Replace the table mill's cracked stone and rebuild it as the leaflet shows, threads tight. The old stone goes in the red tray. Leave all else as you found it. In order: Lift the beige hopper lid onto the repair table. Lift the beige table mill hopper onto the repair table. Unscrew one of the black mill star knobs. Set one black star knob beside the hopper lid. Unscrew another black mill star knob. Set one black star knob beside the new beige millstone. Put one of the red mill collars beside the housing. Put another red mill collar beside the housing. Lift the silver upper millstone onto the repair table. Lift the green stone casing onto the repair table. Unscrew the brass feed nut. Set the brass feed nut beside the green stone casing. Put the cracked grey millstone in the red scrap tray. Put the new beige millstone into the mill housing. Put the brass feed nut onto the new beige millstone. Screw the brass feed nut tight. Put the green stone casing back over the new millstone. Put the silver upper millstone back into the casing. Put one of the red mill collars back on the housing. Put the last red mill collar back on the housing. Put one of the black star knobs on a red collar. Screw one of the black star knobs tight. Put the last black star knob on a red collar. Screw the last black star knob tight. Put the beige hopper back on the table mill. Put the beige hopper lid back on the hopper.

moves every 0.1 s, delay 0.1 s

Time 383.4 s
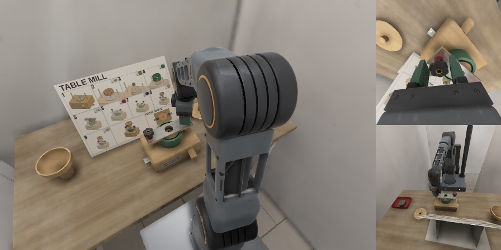C549 R498625369500600500511500401046e517535297

R500500500500443500500
R500500500500442500500
R500500500500442500500
R500500500500443499500
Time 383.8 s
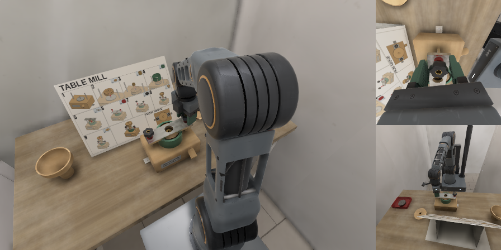C549 R498626369500600500583500445046e517535297

R500500500500443499500
R500500500500442500500
R500500500500443500500
R500500500500443500500
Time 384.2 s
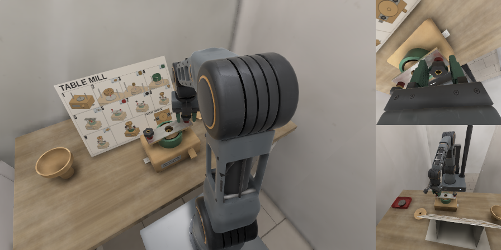C549 R498626369500600500596500528046e517535297

R500500500500443499500
R500500500500442499500
R499500500500443500500
R500500500500443500500
